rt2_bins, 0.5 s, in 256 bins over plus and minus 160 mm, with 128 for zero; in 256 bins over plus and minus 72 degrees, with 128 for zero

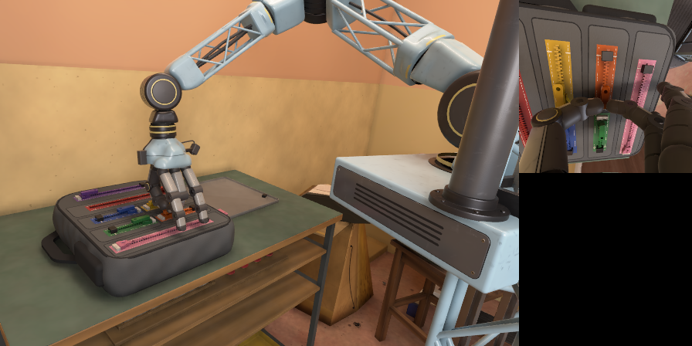R 471 467 824, -12 -5 -99, -92 -37 13, 4, tips 0 -15 159, 30 96 176, 0 12 161, -30 95 176. Base. Camera -307 629 1184, 85 -44 -30, -43 -90 9

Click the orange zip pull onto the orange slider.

0 128 128 115 128 128 128 255 128 127 129 128 128 128 128 128 128 128 128 128 128 128 128
